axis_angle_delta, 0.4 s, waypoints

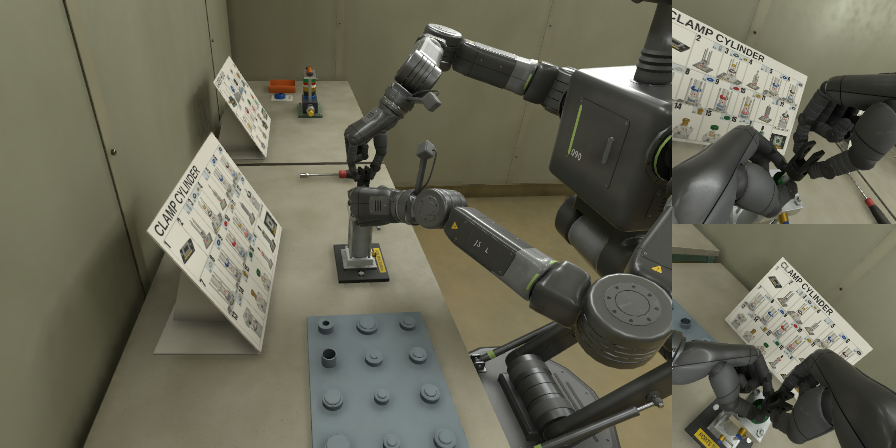R 545 -36 225, 2 3 -100, 98 21 3, 7, tips 14 31 124, 16 61 125, 6 45 63, -10 43 56, -22 42 51. L 544 -29 180, 0 -91 -42, -100 0 0, 2, tips 16 -34 124, 16 -58 125, 6 -45 63, -10 -43 56, -22 -42 51. Base. Camera 682 778 614, -9 -85 -53, -100 9 2

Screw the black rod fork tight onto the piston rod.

right position: 0.0 0.2 0.0; rotation: 0.02 0.02 -1.00 47.2; gripper: 0.0; thumb: 0.4 1.0 -0.3; index: 0.1 -1.0 -0.3; middle: 0.0 0.0 0.0; ring: 0.0 0.0 0.0; little: 0.0 0.0 0.0
left position: 0.0 0.0 0.1; rotation: -0.84 0.03 0.54 0.1; gripper: 0.0; thumb: 0.7 -3.3 -1.6; index: 0.6 3.4 -1.9; middle: 0.0 0.0 0.0; ring: 0.0 0.0 0.0; little: 0.0 0.0 0.0
base: 0.0 0.0 0.0
